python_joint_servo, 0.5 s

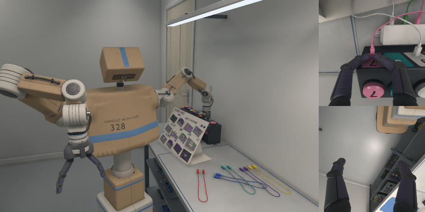R joints 145 41 -130 118 -72 33 68, 338 -317 270, 0 0 -100, 0 100 0, 126, tips 0 -74 146, 0 74 147. L joints 44 126 -94 87 -45 27 43, -9 708 120, 0 0 -100, -94 33 0, 9, tips 0 13 145, 0 -12 145. Torso joints 511. Base. Camera 1009 -495 699, -77 58 -25, 60 80 0
right.servo_j([2.525, 0.723, -2.275, 2.054, -1.255, 0.578, 1.179])
right.gripper.move(0.126)
right.move_thumb(0.000, -0.074, 0.146)
right.move_index(0.000, 0.074, 0.147)
left.servo_j([0.766, 2.194, -1.646, 1.527, -0.793, 0.474, 0.744])
left.gripper.move(0.009)
left.move_thumb(0.000, 0.013, 0.145)
left.move_index(0.000, -0.012, 0.145)
torso.move(0.511)
base.move(0.000, 0.000, 0.000)

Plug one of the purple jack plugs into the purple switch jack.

right.servo_j([2.526, 0.725, -2.275, 2.056, -1.255, 0.577, 1.179])
left.servo_j([0.689, 2.267, -1.447, 1.567, -0.952, 0.556, 0.918])
left.gripper.move(0.013)
left.move_thumb(0.000, 0.015, 0.145)
left.move_index(0.000, -0.015, 0.146)
